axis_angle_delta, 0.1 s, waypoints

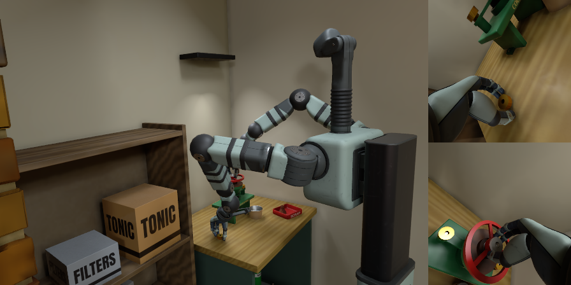R 589 2 209, -1 0 -100, 100 -1 -1, 23, tips 10 21 104, 20 57 105, 3 55 105, -8 36 47. L 468 193 15, 1 2 -100, -99 12 0, 39, tips 13 -14 104, 20 -66 105, 5 -65 105, -9 -34 55. Base. Camera -462 957 639, 76 -62 -18, -64 -77 -5

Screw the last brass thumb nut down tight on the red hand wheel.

right position: -0.3 0.0 -0.1; rotation: 0.13 -0.13 0.98 0.5; gripper: 0.8; thumb: 0.5 3.2 -1.3; index: -0.2 -1.6 -0.5; middle: 0.1 -1.7 -0.8; ring: 0.0 -0.1 0.1
left position: 0.1 0.0 0.0; rotation: 0.84 -0.54 -0.02 0.4; gripper: 4.0; thumb: 0.0 0.0 0.0; index: 0.0 0.0 0.0; middle: 0.0 -0.1 0.0; ring: 0.0 0.0 -0.1
base: 0.0 0.0 0.0
